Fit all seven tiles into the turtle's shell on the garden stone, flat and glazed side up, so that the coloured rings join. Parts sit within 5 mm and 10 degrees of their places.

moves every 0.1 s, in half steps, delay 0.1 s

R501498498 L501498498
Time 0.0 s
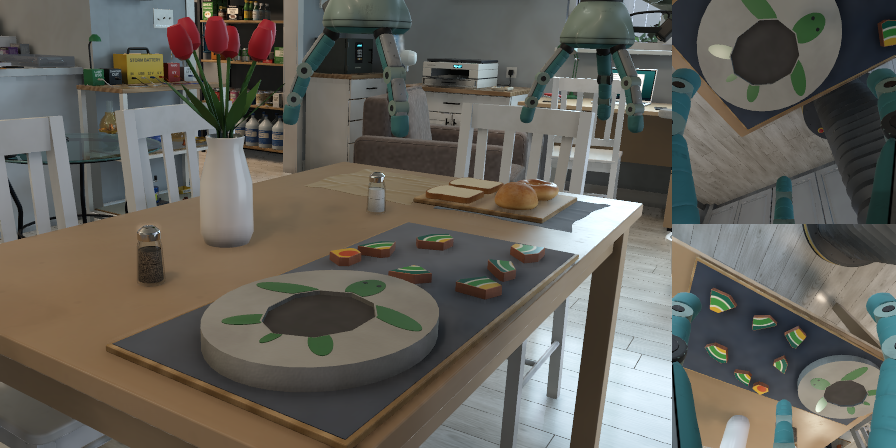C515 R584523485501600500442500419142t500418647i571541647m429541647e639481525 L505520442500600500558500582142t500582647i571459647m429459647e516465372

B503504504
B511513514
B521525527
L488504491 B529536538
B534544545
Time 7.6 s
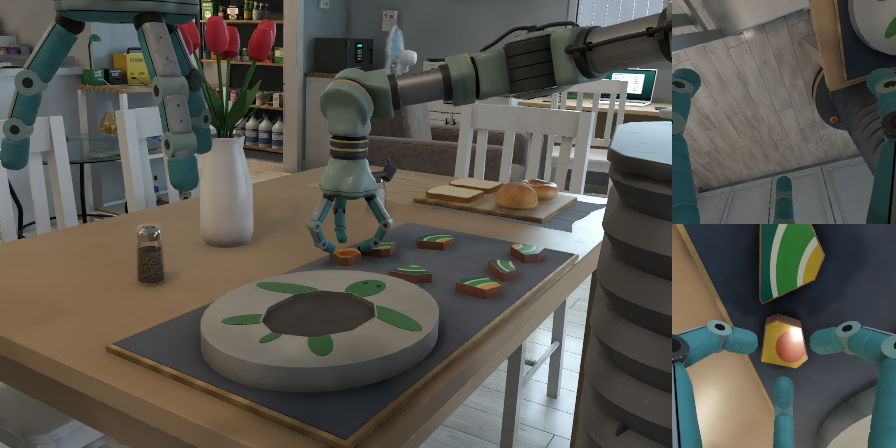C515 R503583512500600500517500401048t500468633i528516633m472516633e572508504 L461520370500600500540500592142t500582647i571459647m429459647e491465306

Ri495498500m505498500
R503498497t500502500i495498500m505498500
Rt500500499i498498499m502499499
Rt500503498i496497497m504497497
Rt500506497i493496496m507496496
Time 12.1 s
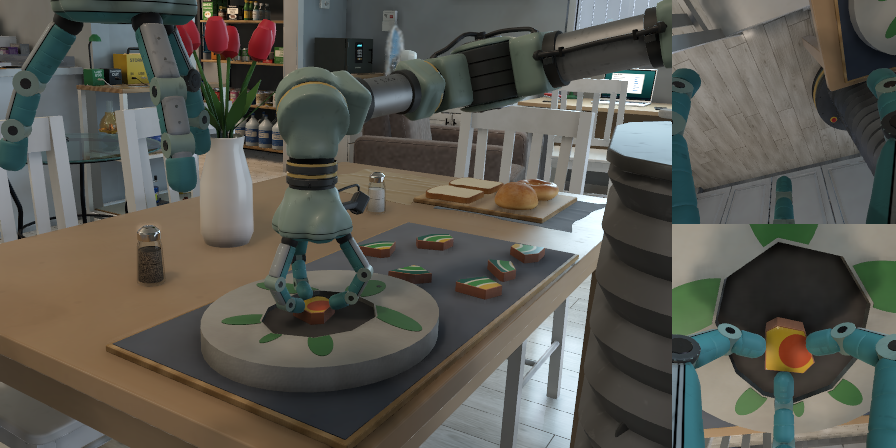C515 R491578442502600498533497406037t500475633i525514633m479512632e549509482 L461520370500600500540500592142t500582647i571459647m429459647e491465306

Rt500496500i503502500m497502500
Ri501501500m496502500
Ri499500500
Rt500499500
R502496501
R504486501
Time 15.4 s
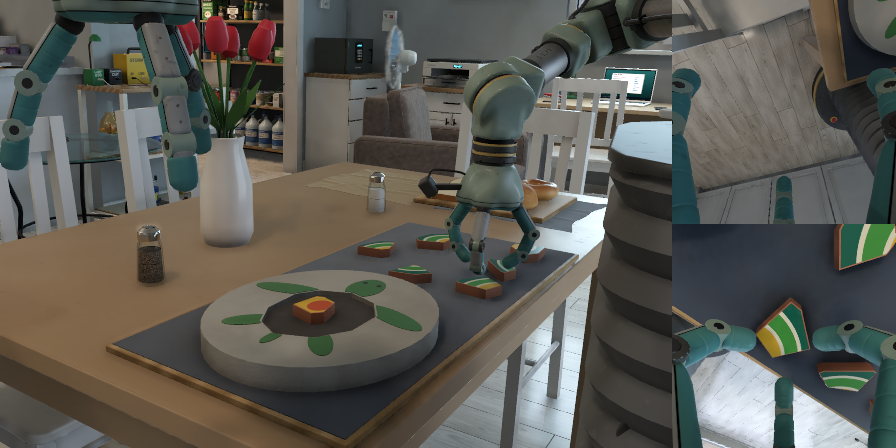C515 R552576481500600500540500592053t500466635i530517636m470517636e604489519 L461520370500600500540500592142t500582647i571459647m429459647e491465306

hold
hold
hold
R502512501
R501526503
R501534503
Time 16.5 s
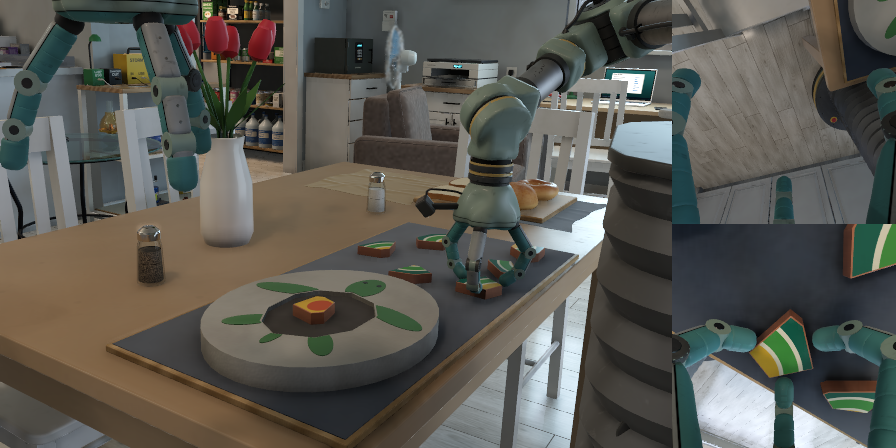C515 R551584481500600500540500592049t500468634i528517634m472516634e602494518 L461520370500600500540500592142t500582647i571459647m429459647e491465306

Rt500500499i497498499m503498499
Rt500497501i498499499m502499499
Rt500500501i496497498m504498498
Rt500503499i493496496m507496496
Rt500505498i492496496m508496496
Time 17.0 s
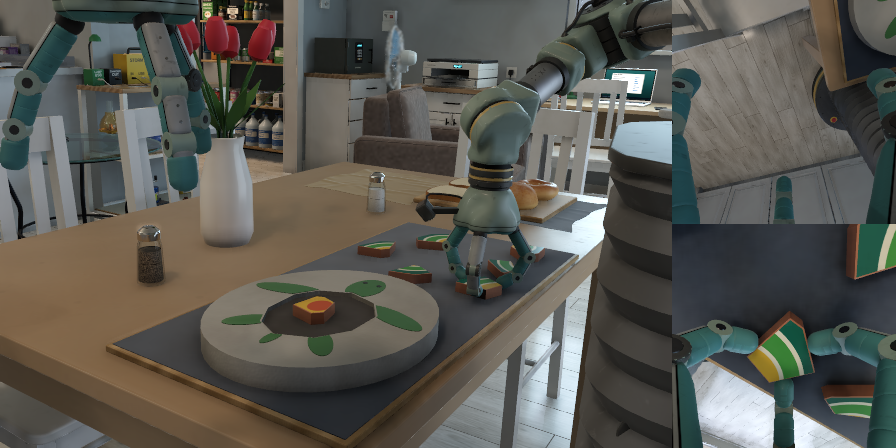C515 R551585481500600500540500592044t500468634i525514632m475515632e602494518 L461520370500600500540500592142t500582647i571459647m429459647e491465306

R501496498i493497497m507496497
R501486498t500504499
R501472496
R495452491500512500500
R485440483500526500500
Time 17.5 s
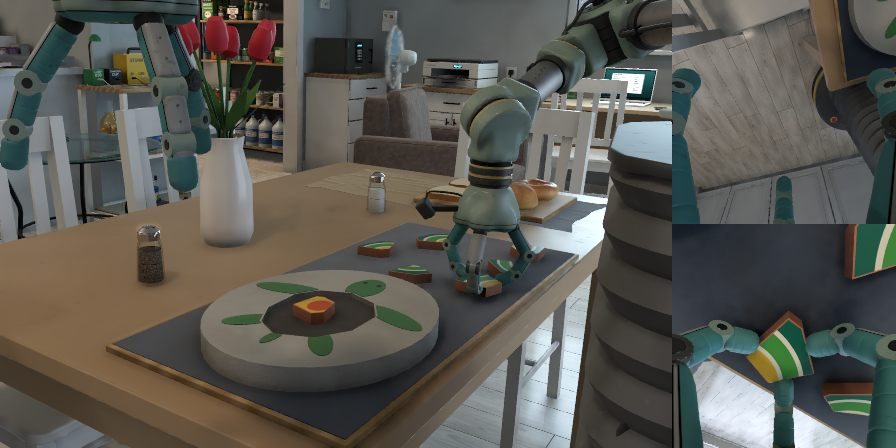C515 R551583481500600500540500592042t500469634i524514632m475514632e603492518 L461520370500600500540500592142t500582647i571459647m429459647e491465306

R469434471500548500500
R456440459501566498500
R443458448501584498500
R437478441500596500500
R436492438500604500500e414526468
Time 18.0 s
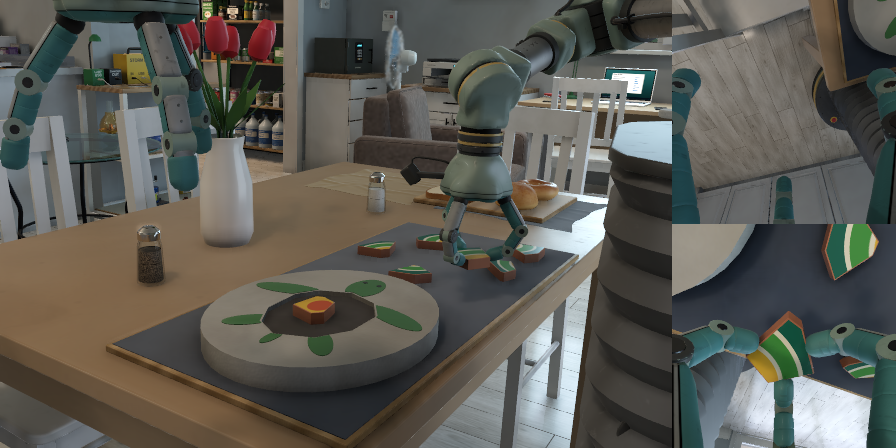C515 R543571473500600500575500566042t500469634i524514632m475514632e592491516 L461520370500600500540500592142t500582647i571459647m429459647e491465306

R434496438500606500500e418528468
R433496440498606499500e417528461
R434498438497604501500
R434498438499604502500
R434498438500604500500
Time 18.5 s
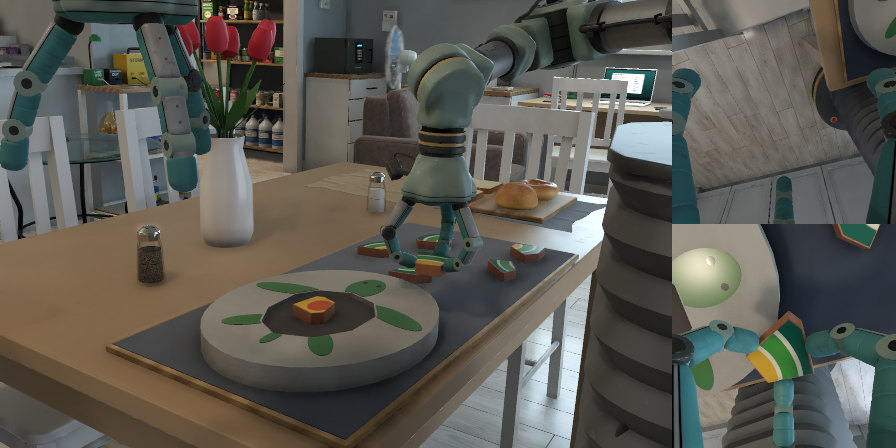C515 R528571460500600500600500495042t500469634i524514632m475514632e575497508 L461520370500600500540500592142t500582647i571459647m429459647e491465306

R432496439500606500500
R432496439500606500500
R434498438500606500500
R435498440500604500500
R440506444499596502500
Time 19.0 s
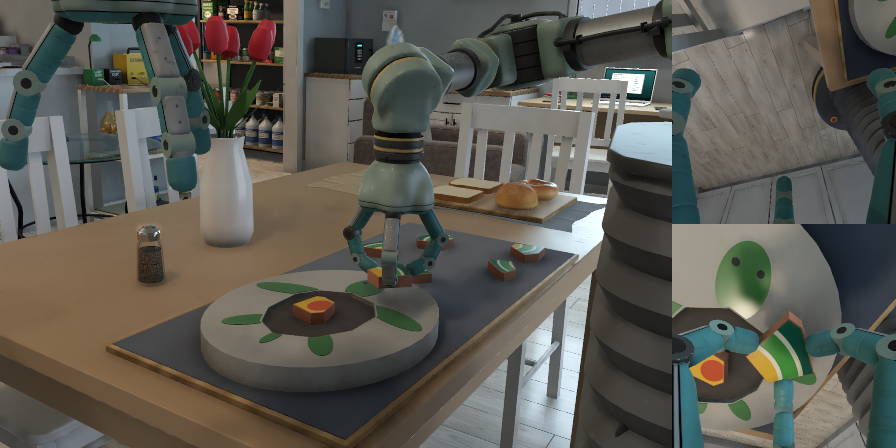C515 R513571447500600500567500426042t500469634i524514632m475514632e561505496 L461520370500600500540500592142t500582647i571459647m429459647e491465306

R448512452499584502500
R461514463499564502500
R473512475500544500500t500505498i495497498m506496498
R486504486500524500500
hold
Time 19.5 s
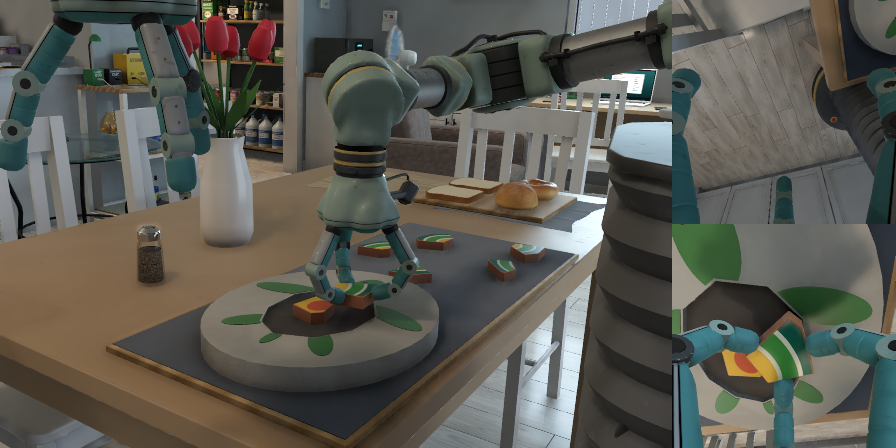C515 R503574438500600500521500402042t500469634i524514632m475514632e554511487 L461520370500600500540500592142t500582647i571459647m429459647e491465306

hold
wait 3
R504498501
R505498504
hold
hold
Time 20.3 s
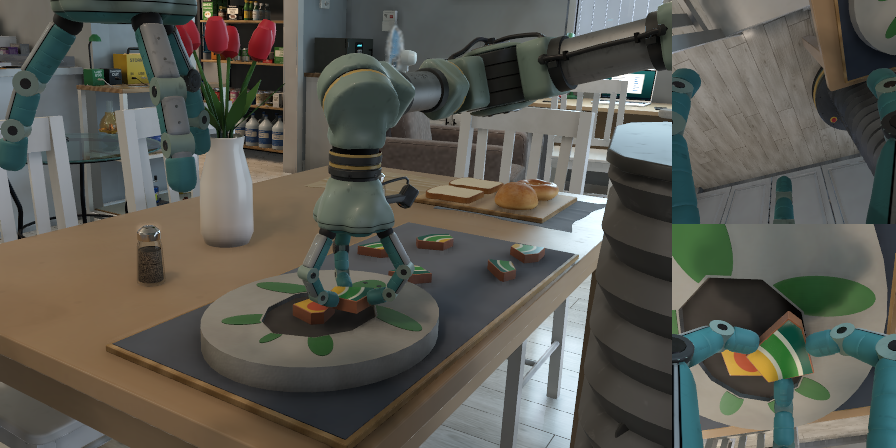C515 R503574438500600500519500402042t500469634i524514632m475514632e554511487 L461520370500600500540500592142t500582647i571459647m429459647e491465306

hold
hold
R501500498502504501500
R501504496505506504500
R501508496
R503512497
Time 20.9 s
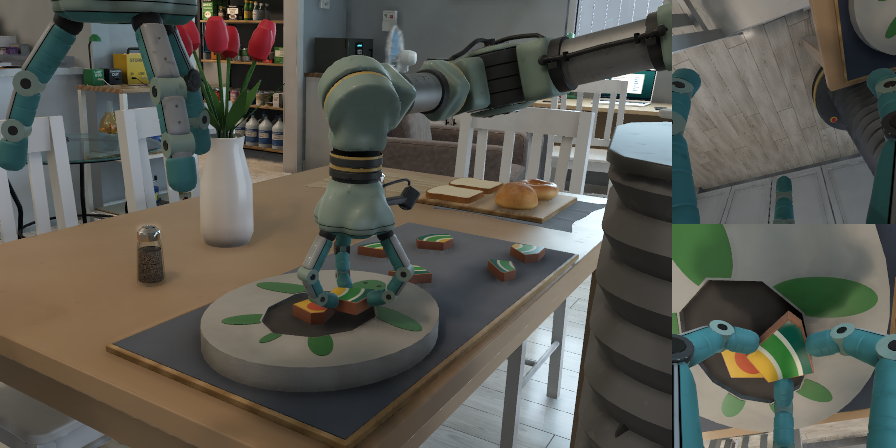C515 R503575438499600502516502401042t500469634i524514632m475514632e553512487 L461520370500600500540500592142t500582647i571459647m429459647e491465306

R503514499
R503518499500502500500
R502516501
R502514501t500504498i496498499m504497498
R502508501t500501500i499499500m502499500
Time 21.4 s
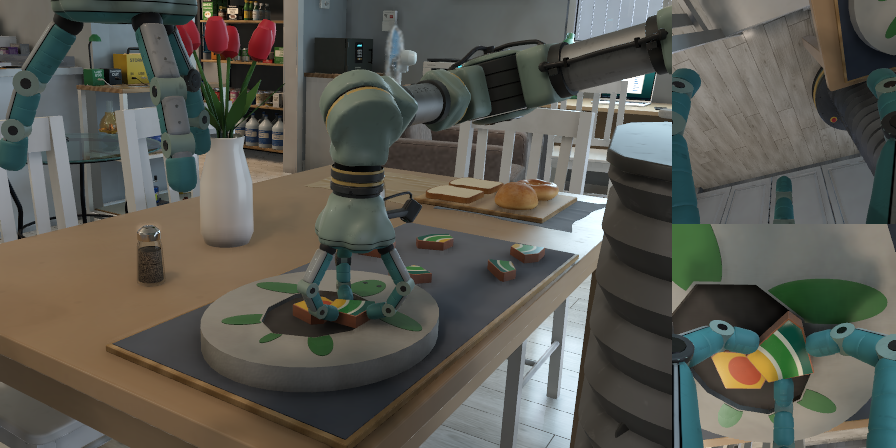C515 R503579438499600502515503401042t500469634i524514632m475514632e554514486 L461520370500600500540500592142t500582647i571459647m429459647e491465306

Rt500499500i501500500m499500500
Rt500498500i502501500m498501500
R502496501t500497500m498501500
R502486501t500498500
R505474504t500499500i501501500
R511454517500506500500t500501499m499501500
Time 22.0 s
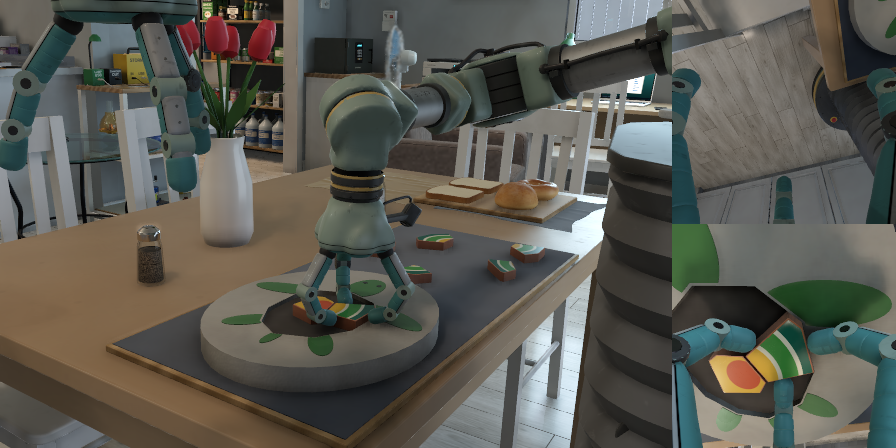C515 R503579437499600503515503401048t500466634i527515632m473515633e554513486 L461520370500600500540500592142t500582647i571459647m429459647e491465306

R518446535500514500500t500500501i504503504m496503504
R530454566500528500500t500497504i505504506m495503506
R541474593497538501500t500497504
R550492618497548501500
R558498632497554501500t500500501
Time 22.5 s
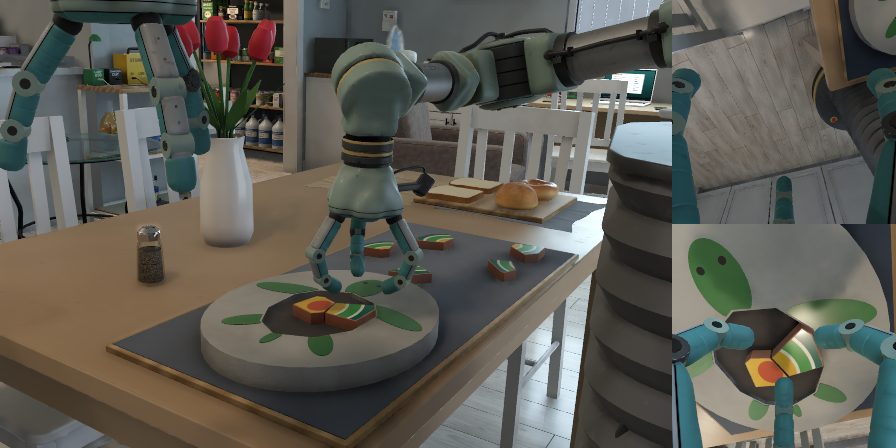C515 R508570449498600502499502400058t500464637i532519638m468519638e564510497 L461520370500600500540500592142t500582647i571459647m429459647e491465306

R561498640498558499500
R562498643498560499500
R560498642498560499500t500499501
R560498642500560500500
R561498640500560500500
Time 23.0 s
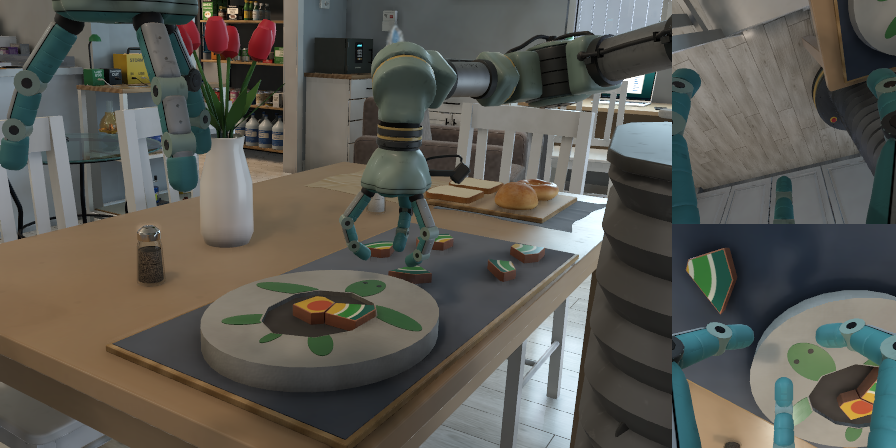C515 R520571479499600501457500410058t500463639i532519638m468519639e587509511 L461520370500600500540500592142t500582647i571459647m429459647e491465306

R561496640500560500500
R561496640500560500500
R560496642500558500500
R561498640498558499500
R559500639500558500500
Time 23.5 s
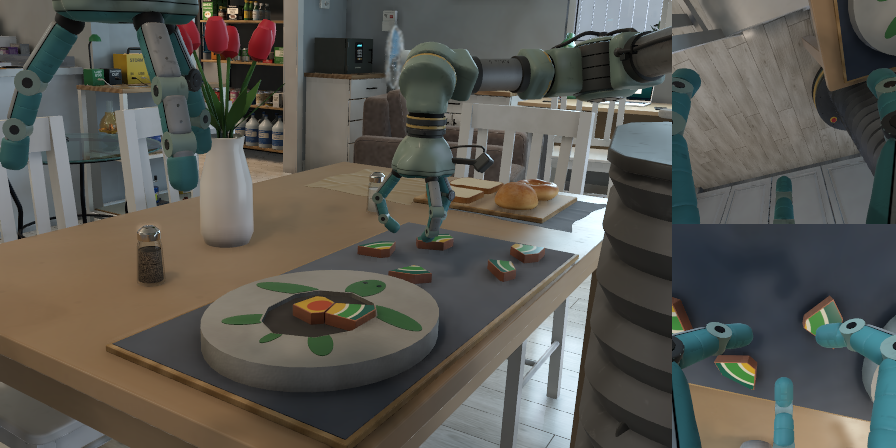C515 R533571510500600501422500438059t500463639i532519638m468519639e606507517 L461520370500600500540500592142t500582647i571459647m429459647e491465306

R554512626500554500500
R547522611500548500500
R536526583500536500500
R525520557500526500500
R514512529
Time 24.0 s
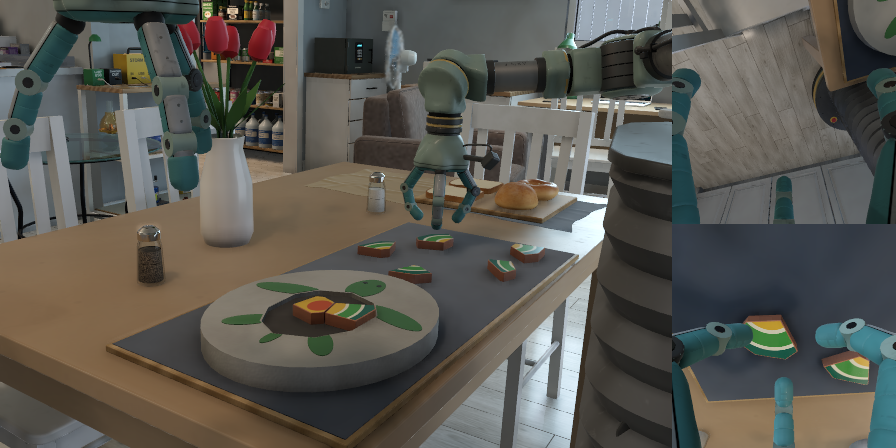C515 R543575534500600499405500469059t500463639i532519638m468519639e612507518 L461520370500600500540500592142t500582647i571459647m429459647e491465306

hold
hold
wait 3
R501496496
R500494494
hold
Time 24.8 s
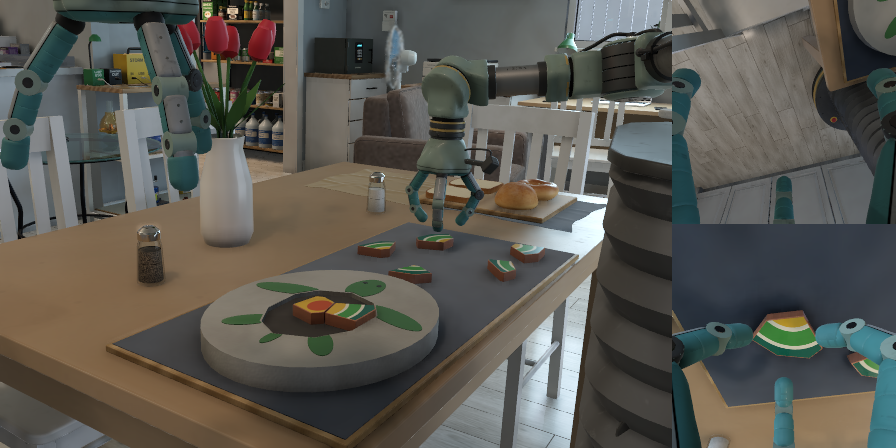C515 R544576537500600500404500473059t500463639i532519638m468519639e612508518 L461520370500600500540500592142t500582647i571459647m429459647e491465306

hold
hold
R501524498
R501546496
R501554496
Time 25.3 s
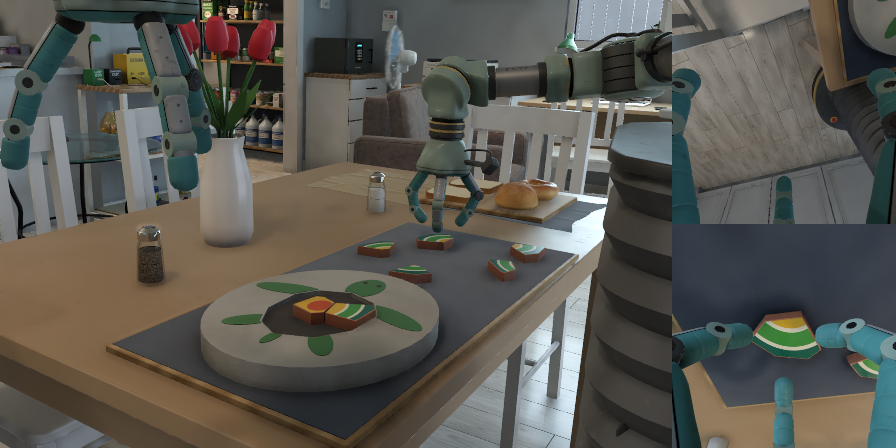C515 R544579537500600500404500473059t500463639i532519638m468519639e612509517 L461520370500600500540500592142t500582647i571459647m429459647e491465306

R500538496t500502498i496497495m504498495
Rt500505493i496497494m504498494
R501504496i496497495m504498495
Ri496498498m504498498
Rt500500503i499499500m502499500
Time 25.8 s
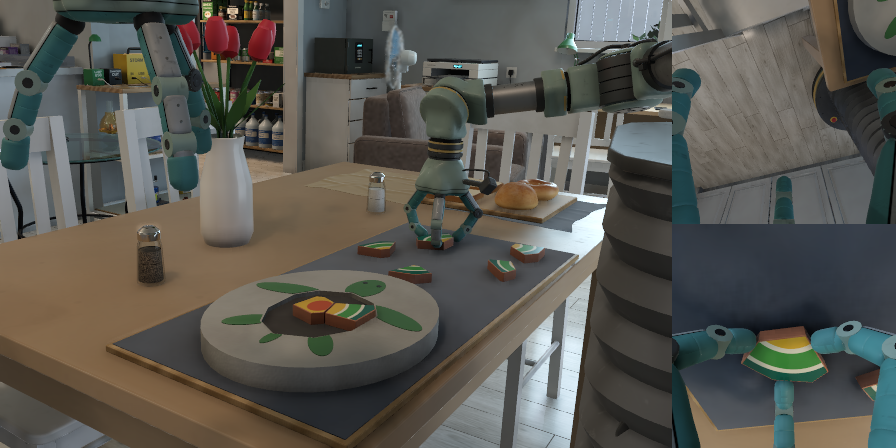C515 R544585536500600500404500473050t500467633i528516633m472517633e611512516 L461520370500600500540500592142t500582647i571459647m429459647e491465306

Ri496498499m504497499
Rt500504502i493496497m507496497
Rt500506500i492496497m508496497
R501494498m507496497
R501484498
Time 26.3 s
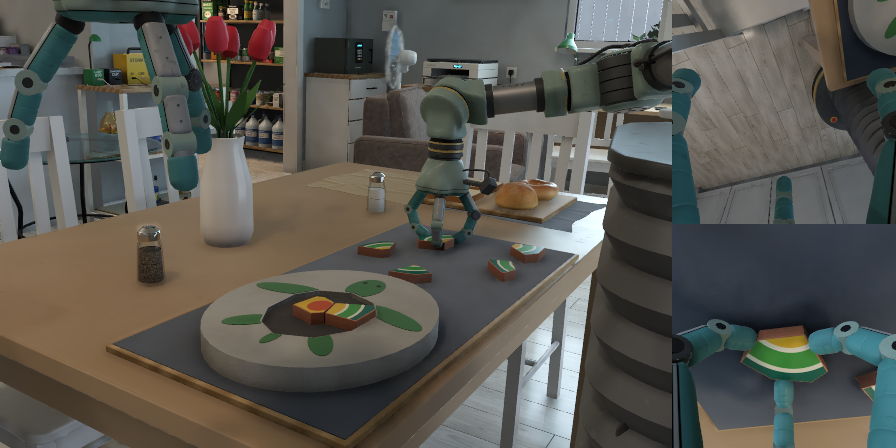C515 R544584536500600500404500473048t500467637i527515633m473515633e611512516 L461520370500600500540500592142t500582647i571459647m429459647e491465306

R500472496t500505498
R492454482502494501500i494497498
R480440462500486500500
R462432432500474500500
R445436403500464500500
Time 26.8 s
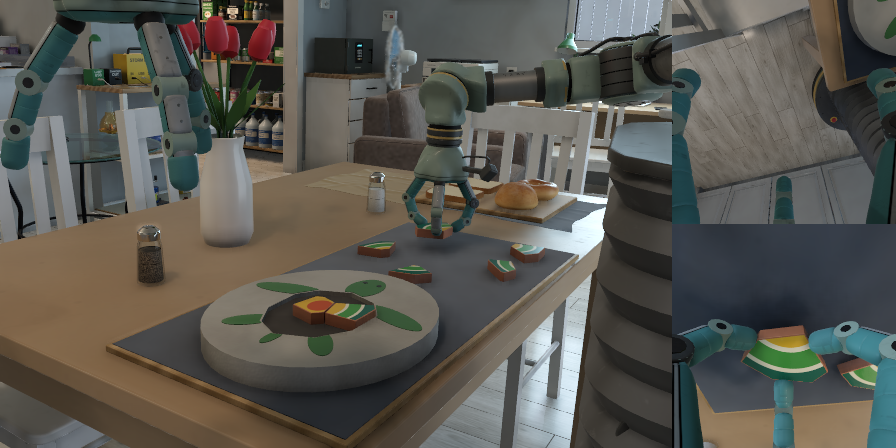C515 R541576531500600500406500466048t500467637i527515633m473515633e611508517 L461520370500600500540500592142t500582647i571459647m429459647e491465306

R430456378500454500500
R420476364500448500500
R417492356500446500500
R416496353500446500500
R418498354500446500500
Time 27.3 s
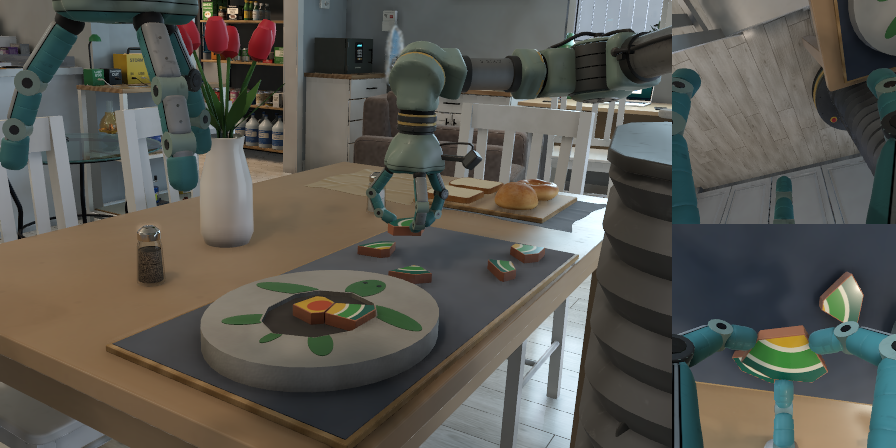C515 R524571503500600500424500434048t500467637i527515633m473515633e595509514 L461520370500600500540500592142t500582647i571459647m429459647e491465306

R416496353500444500500
R415496355500444500500t500506497m506496498
R416496353500444500500
R417496356499446502500
R418498354499446502500
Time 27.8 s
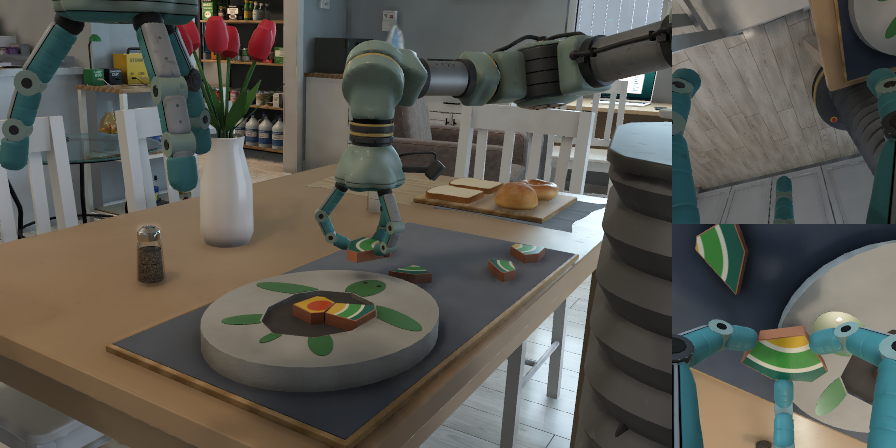C515 R506570472500600500458500409048t500467637i527516633m472516634e570510502 L461520370500600500540500592142t500582647i571459647m429459647e491465306

R417498356499446502500
R419498356500446500500
R424500369500450500500
R435506386500456500500
R452512415499466502500
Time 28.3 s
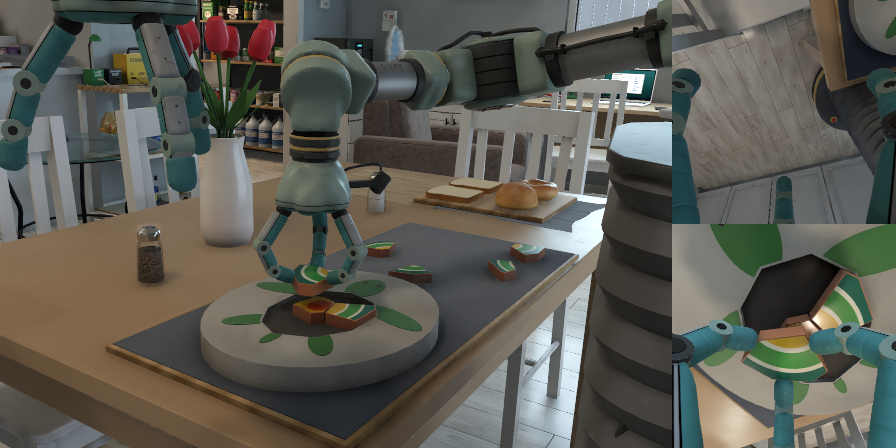C515 R488571443501600500495500400048t500467636i527516633m472516634e548509481 L461520370500600500540500592142t500582647i571459647m429459647e491465306

R468514440499476502500
R485510468t500505498i495496498m506496498
hold
hold
R504496501499500502500
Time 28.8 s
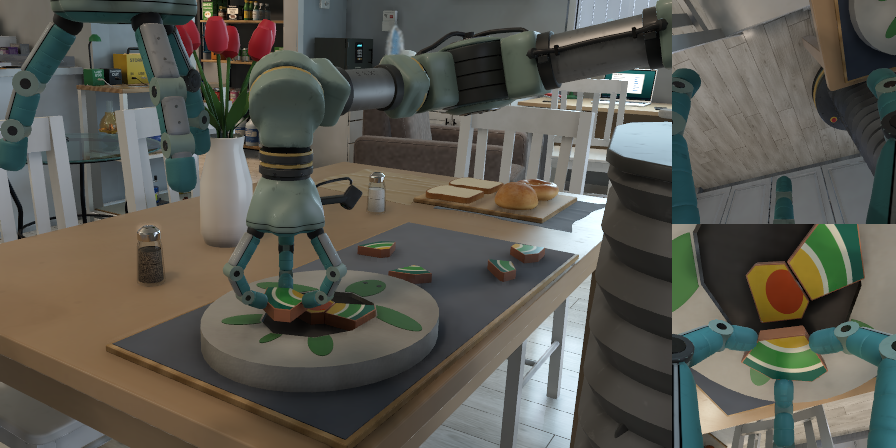C515 R484574435500600500505500400048t500467636i527515633m473516634e543509473 L461520370500600500540500592142t500582647i571459647m429459647e491465306

hold
R502496501
R502498501
R502504501
R504512501498502499500
R504518501
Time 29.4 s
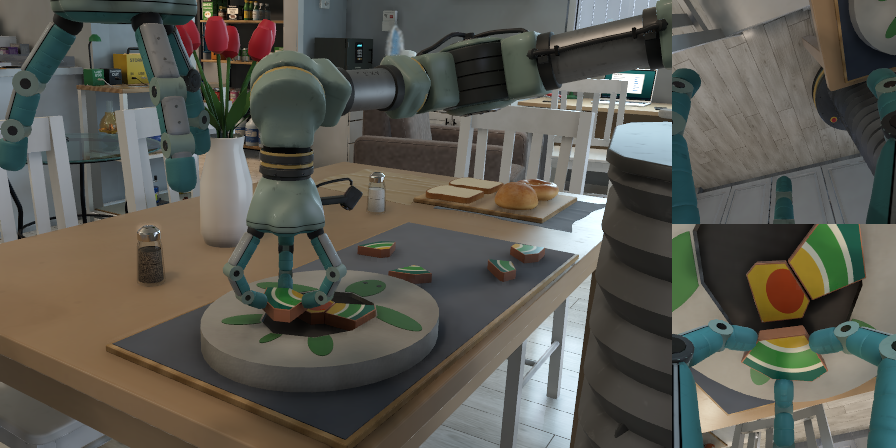C515 R484574435500600500505500400048t500467636i527515633m473516634e544510474 L461520370500600500540500592142t500582647i571459647m429459647e491465306

R504520501497502501500
R502518501
R503514499t500505497i496497499m504497499
R500504500t500501500i499499500m501499500
R503496499t500499501i501500500m500500501
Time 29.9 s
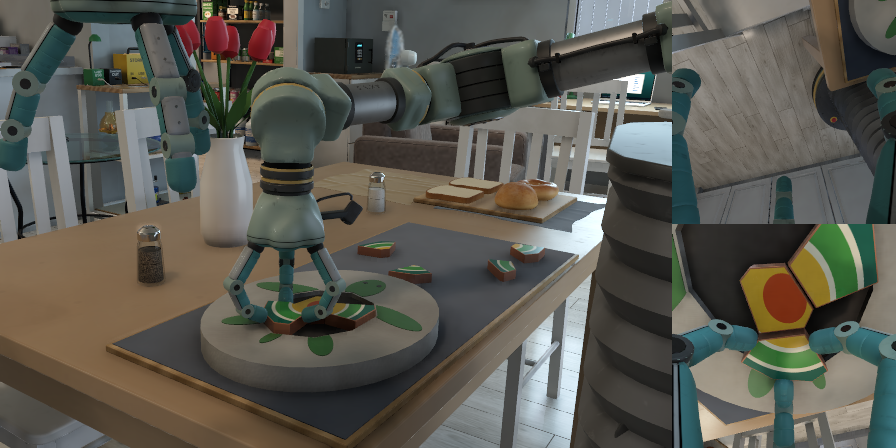C515 R484578435500600499504499400048t500467636i527515634m472516634e544513473 L461520370500600500540500592142t500582647i571459647m429459647e491465306

Rt500497503i502501500m498501502
R502492501t500498503i502501501m498501503
R502484501
R503472503t500500499i503502504m499500501
R511460517500498500500i502502503
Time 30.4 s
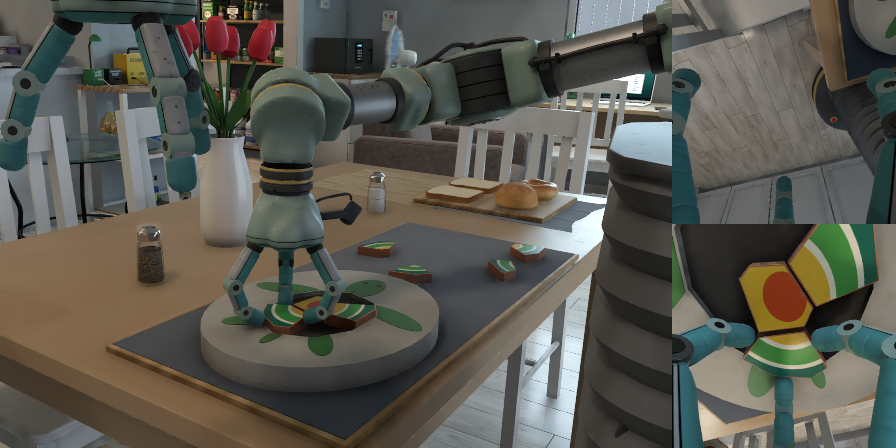C515 R483577435499600499504499400054t500464640i530517635m470517638e544512473 L461520370500600500540500592142t500582647i571459647m429459647e491465306

R518456537500494500500t500502496i497499497m502499495
R529466567500490500500t500503495i498499499m500501500
R538480594500486500500t500504497i496498499m503499500
R548492618500484500500t500500499i499499498m501499498
R553496633500482500500t500500501i499500499m501499499
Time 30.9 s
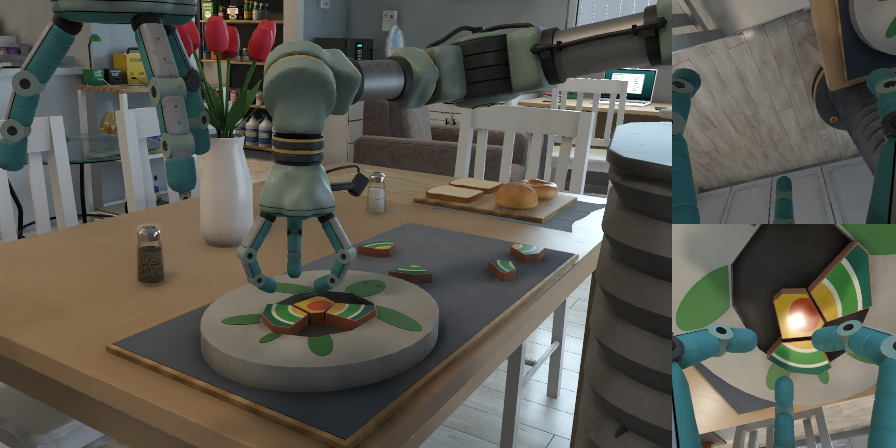C515 R488571447499600499510499401049t500468634i528516635m471517636e551507486 L461520370500600500540500592142t500582647i571459647m429459647e491465306

R557498640502480501500t500501501i497498498m503498498
R558498643503480499500t500500499i500500499m500500498
R558496643503480499500t500500499i499500499m500500499
R557496645500480500500t500500498i501501500m499501499
R557498645500480500500i501500500
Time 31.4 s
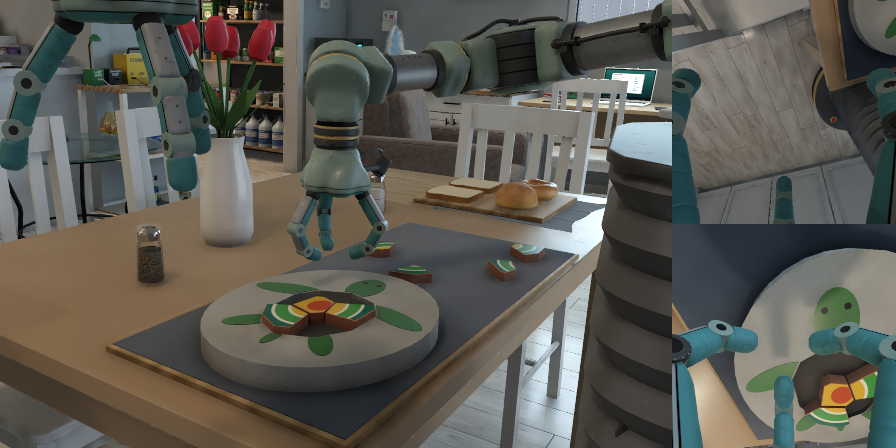C515 R500570477500600499525500403047t500468634i527516633m473515633e568503502 L461520370500600500540500592142t500582647i571459647m429459647e491465306

R558500643500480500500
R556502642502480501500
R555508640502480501500
R551520627502480501500
R546530613503482499500
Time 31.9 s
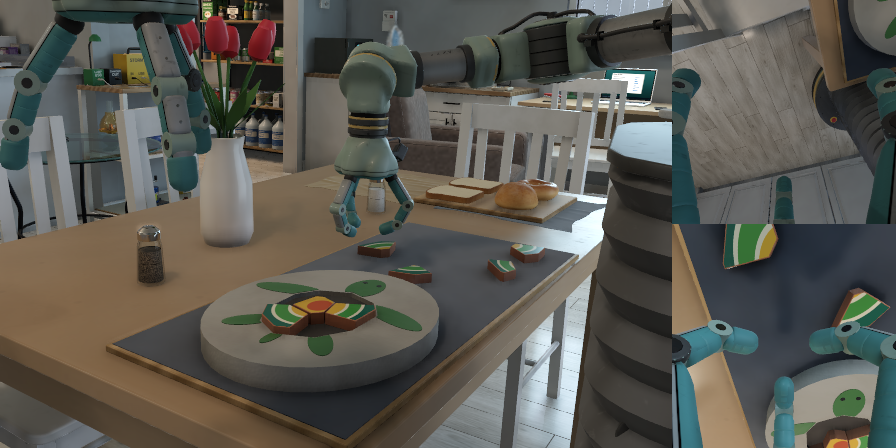C515 R511572508500600499539499408047t500468633i527515633m473516633e583501511 L461520370500600500540500592142t500582647i571459647m429459647e491465306

R536530585503488499500
R524522559503492499500
R514510529
R506502511
hold
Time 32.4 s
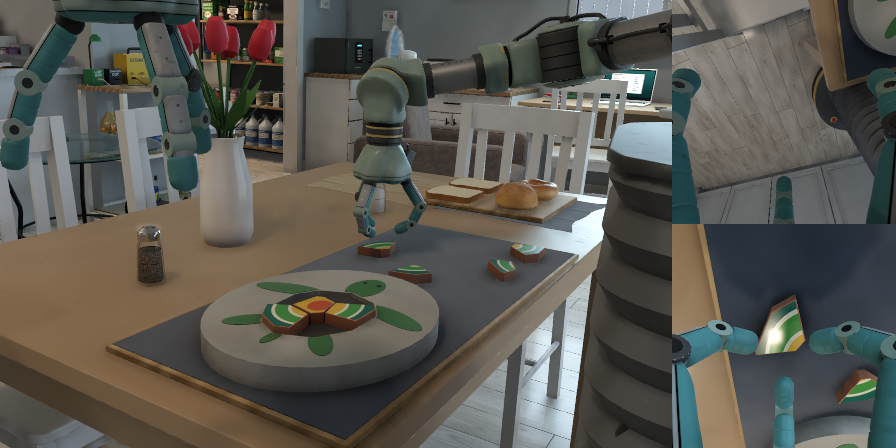C515 R517577523500600500546500411047t500468633i527515633m473516633e586502512 L461520370500600500540500592142t500582647i571459647m429459647e491465306

hold
hold
R503518499
R503538499
R503546499
R501534498499500502500t500503500i496498500m504498500
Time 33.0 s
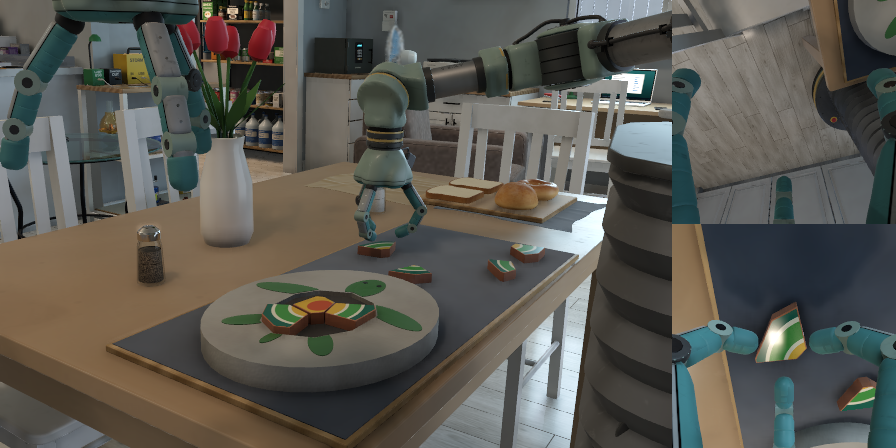C515 R518581523501600500546500411047t500468633i527515633m473516633e585505511 L461520370500600500540500592142t500582647i571459647m429459647e491465306

R503516499t500509500i495498500m504497500
Ri495498500m504497500
Ri495497500m505497500
Rt500501498i497498498m503498498
Rt500503497i495496496m506497496
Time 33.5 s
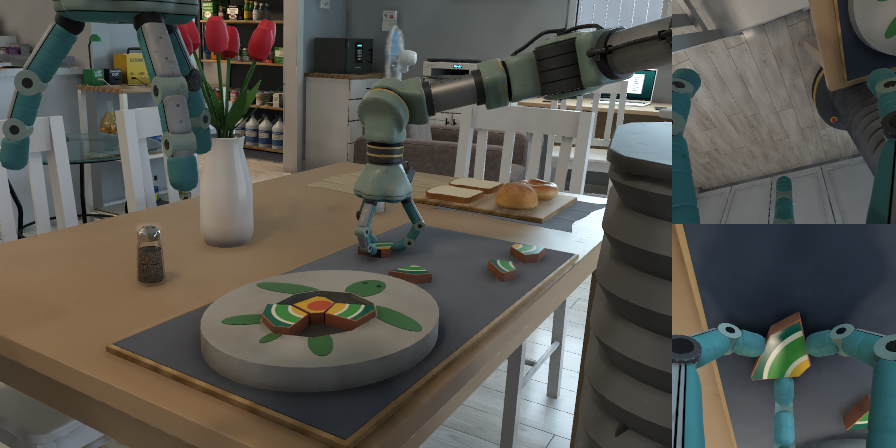C515 R518585523500600500546500411038t500474634i523514634m476514633e585507511 L461520370500600500540500592142t500582647i571459647m429459647e491465306

Rt500506496i492495495m508496495
Rt500506497i493496496
R501494498m507496497
R501484496
R500472496500498500500
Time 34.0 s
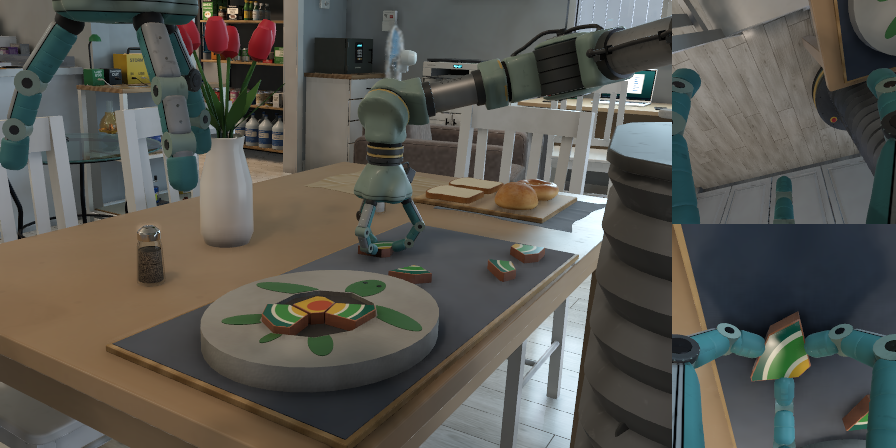C515 R518584523500600500546500411037t500474632i523513632m477514632e586506511 L461520370500600500540500592142t500582647i571459647m429459647e491465306

R498452484502488501500
R495438468502472501500
R490430443504450500500
R484430421506428500500
R477450399507410498500
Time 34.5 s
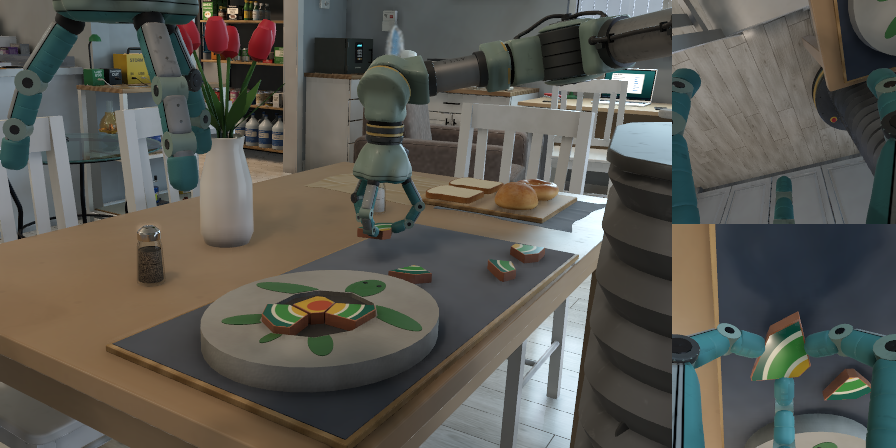C515 R516573516499600502567502426037t500474632i523513632m477514632e586500513 L461520370500600500540500592142t500582647i571459647m429459647e491465306

R474472387507398498500
R472490379508392497500
R473496378510392497500
R473496378509392495500
R475498378509392495500
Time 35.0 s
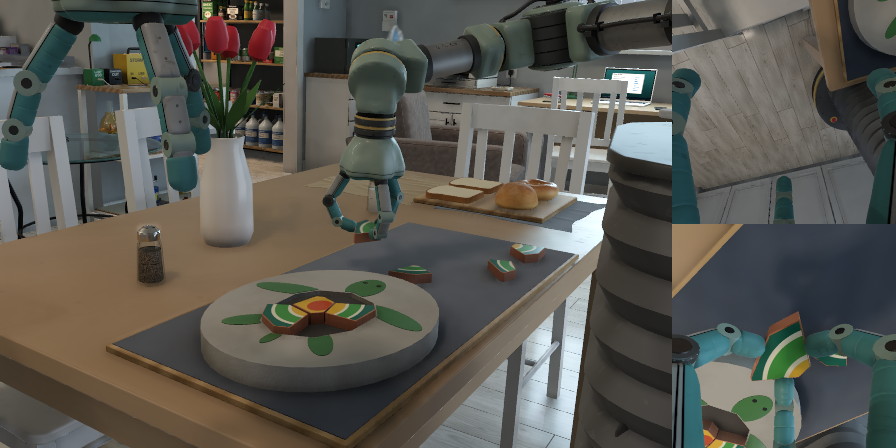C515 R509570491498600507600502494037t500474632i523513632m477514632e577495509 L461520370500600500540500592142t500582647i571459647m429459647e491465306

R474496380509390493500
R475498378509390493500
R475496378510390491500
R475498378510392491500
R474496380511392489500
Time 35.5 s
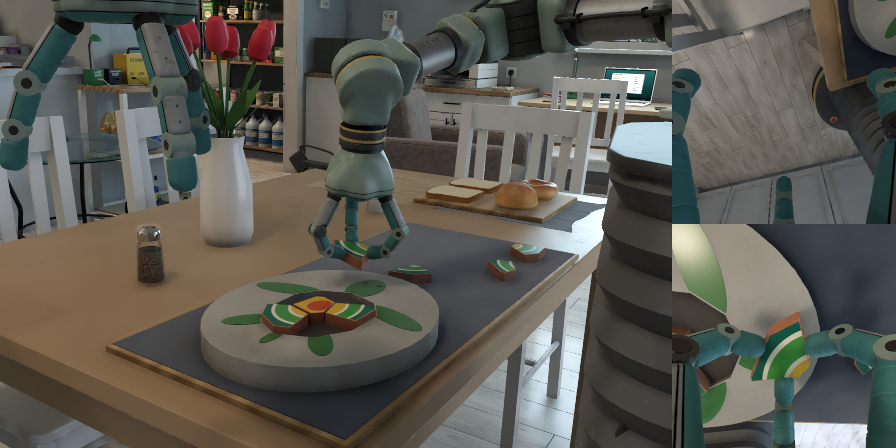C515 R503570465496599512572494569037t500474632i523513632m477514632e560491498 L461520370500600500540500592142t500582647i571459647m429459647e491465306

R474498380511392487500
R474496380512392485500
R473498382512394485500
R476504392511402487500
R481512407509414488500
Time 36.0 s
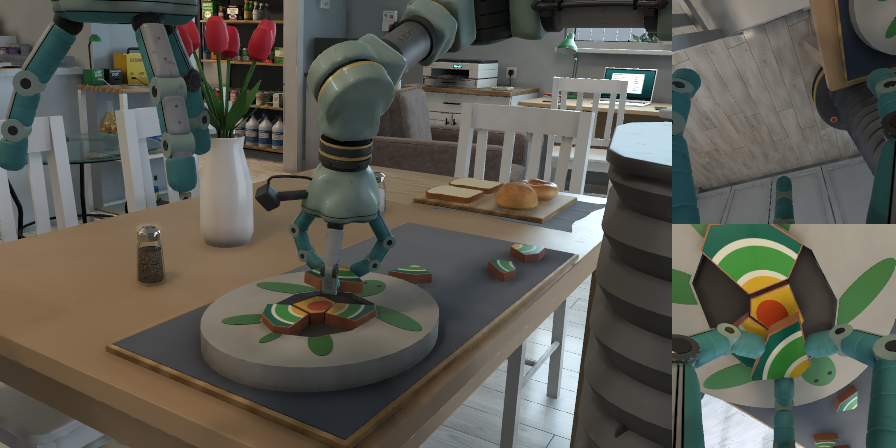C515 R497570440495598518500482598037t500474632i523513632m477514632e543486479 L461520370500600500540500592142t500582647i571459647m429459647e491465306

R486514430506436490500
R491512451505454493500
R497506475
R500502489501488498500
hold
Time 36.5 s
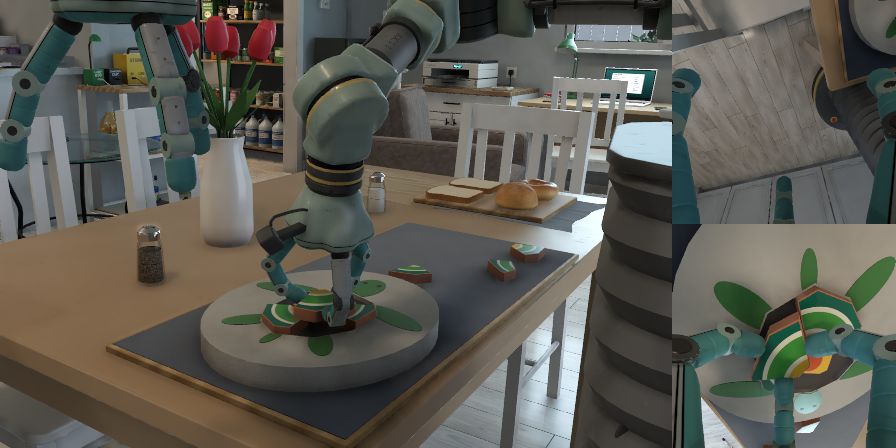C515 R494573430494598520467479592037t500474632i523513632m477514632e538486469 L461520370500600500540500592142t500582647i571459647m429459647e491465306

hold
hold
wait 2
R505498504
hold
R505498504
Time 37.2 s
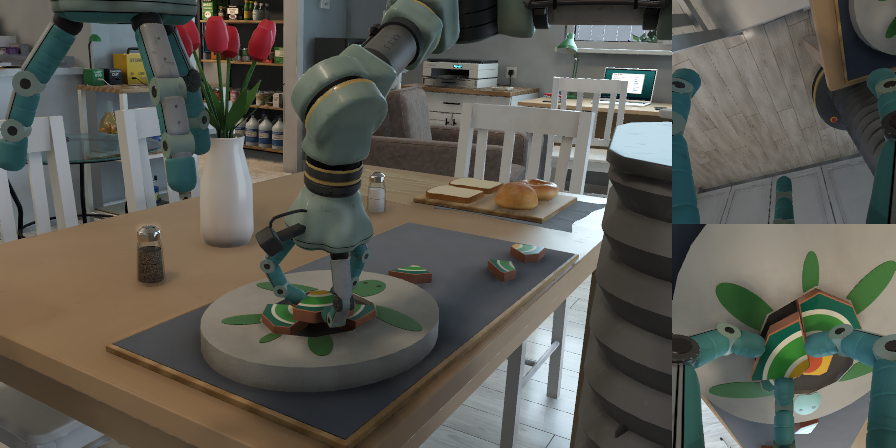C515 R494573430494598520467480592037t500474632i523513632m477514632e538486469 L461520370500600500540500592142t500582647i571459647m429459647e491465306

hold
hold
R502504501
R502512501499502502500
R502518501
R502520501
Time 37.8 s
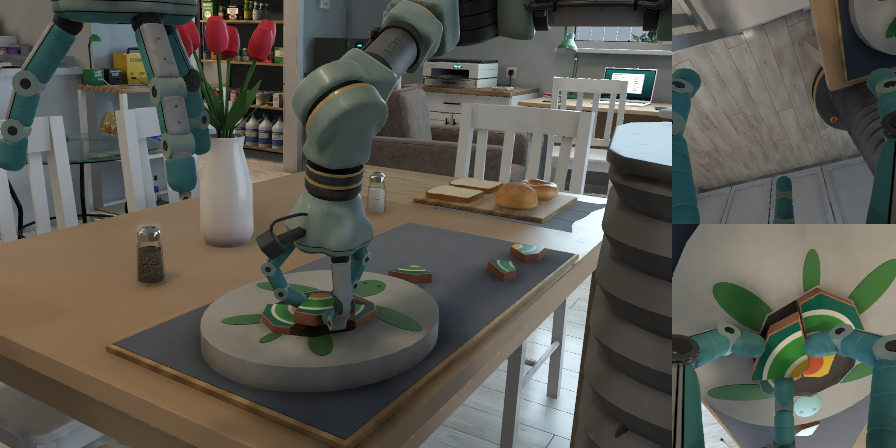C515 R494575430494598519468480592037t500474632i523513632m477514632e538487469 L461520370500600500540500592142t500582647i571459647m429459647e491465306

R502516501
R502512501t500504498i495496497m505497498
Rt500501499i498499499m502499499
Rt500499500i501500500m499500500
Rt500498500i502501500m498501500
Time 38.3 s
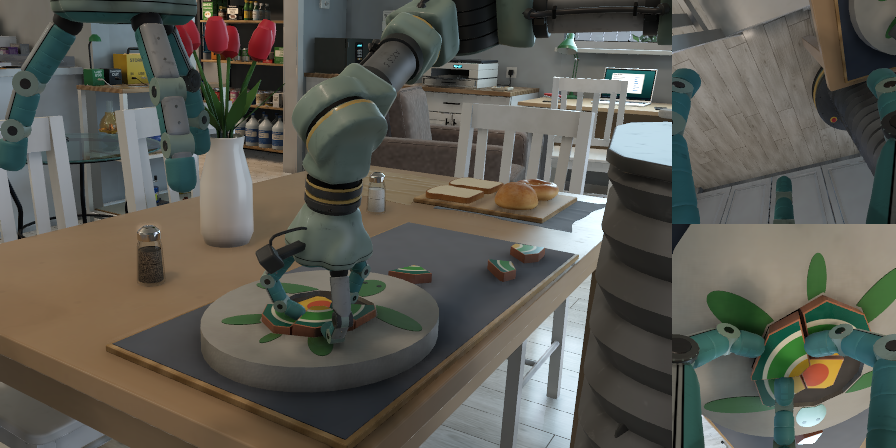C515 R494578430494598519468480592039t500473633i524514633m476514632e538489469 L461520370500600500540500592142t500582647i571459647m429459647e491465306

Rt500498500i502502500m498501500
Rt500498500
Rt500498500i501501500
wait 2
R504486501
R505474504
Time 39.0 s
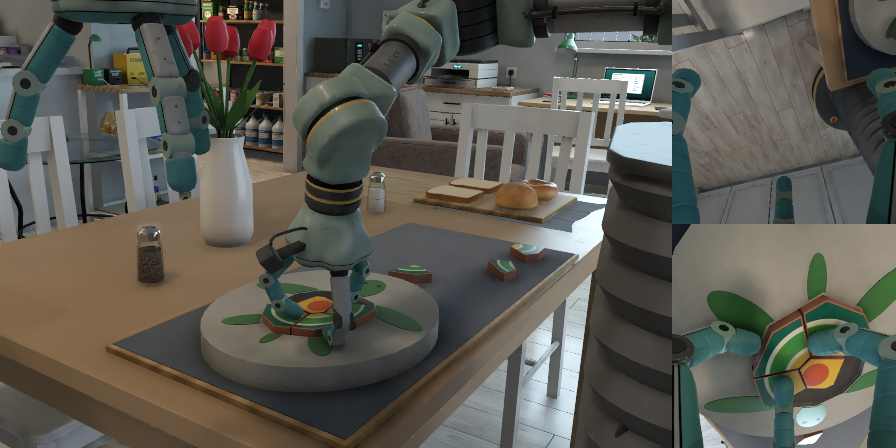C515 R494578430494598519468480592044t500470633i526515633m474515632e538489469 L461520370500600500540500592142t500582647i571459647m429459647e491465306

R511460517499504502500
R520456536497512501500e524480544
R538466567493522502500
R552482593489530502500
R567494621487536501500
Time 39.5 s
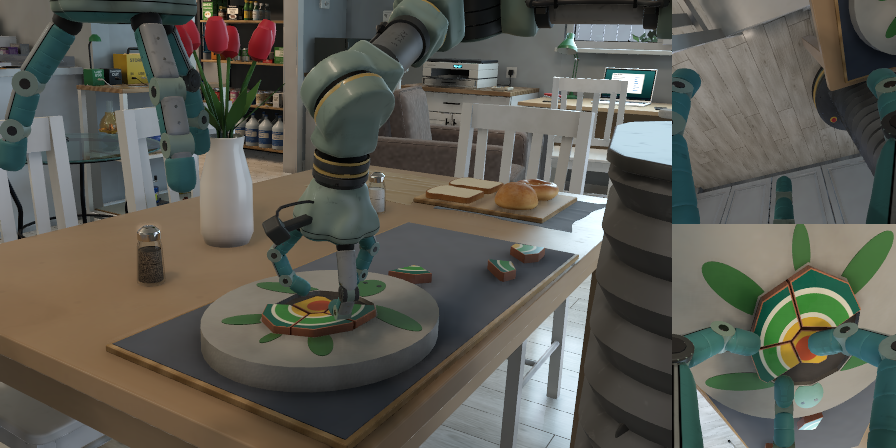C515 R498571437494598518475481595044t500470633i526515633m474515632e544485480 L461520370500600500540500592142t500582647i571459647m429459647e491465306

R573498632487540501500
R578496640487542501500
R580498641487544501500
R579502643487546499500
R578508640487544499500
